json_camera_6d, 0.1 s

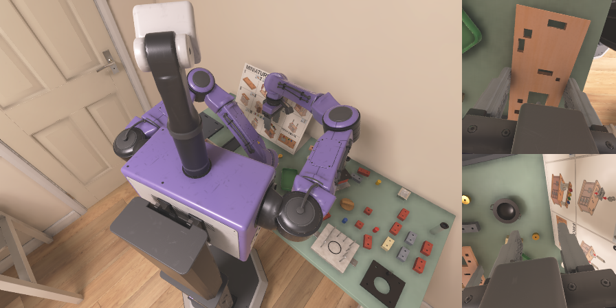R 184 -140 1032, 5 62 78, 69 -59 42, 51. L 127 150 944, 5 62 78, -78 51 -36, 73. Base. Camera 865, -5 -63 -78
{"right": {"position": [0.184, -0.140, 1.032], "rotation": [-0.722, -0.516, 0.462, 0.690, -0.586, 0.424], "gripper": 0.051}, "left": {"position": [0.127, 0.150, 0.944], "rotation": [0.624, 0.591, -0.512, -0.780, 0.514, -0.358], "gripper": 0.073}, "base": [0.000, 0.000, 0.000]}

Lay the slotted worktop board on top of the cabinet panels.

{"right": {"position": [0.184, -0.140, 1.032], "rotation": [-0.722, -0.515, 0.462, 0.690, -0.586, 0.424], "gripper": 0.051}, "left": {"position": [0.104, 0.106, 0.915], "rotation": [0.631, 0.586, -0.508, -0.774, 0.518, -0.364], "gripper": 0.063}, "base": [0.000, 0.000, 0.000]}
